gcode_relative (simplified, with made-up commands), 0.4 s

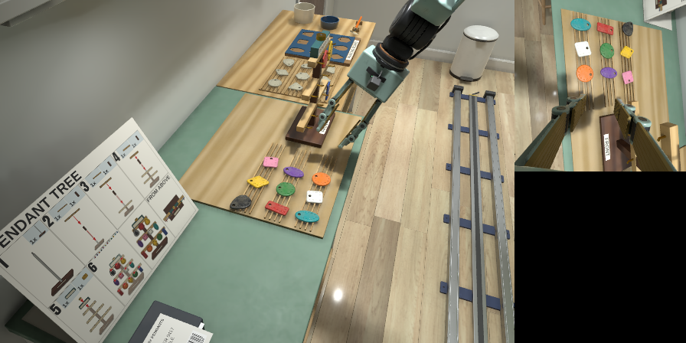R 786 -223 980, 36 22 -91, 93 -2 36, 64. Base. Camera 479 644 1656, 40 -61 -68, -84 -55 0

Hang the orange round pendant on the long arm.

G91 G1 X-9.5 Y56.3 Z-30.1 A-1.7 B13.7 C-0.3 S63.7
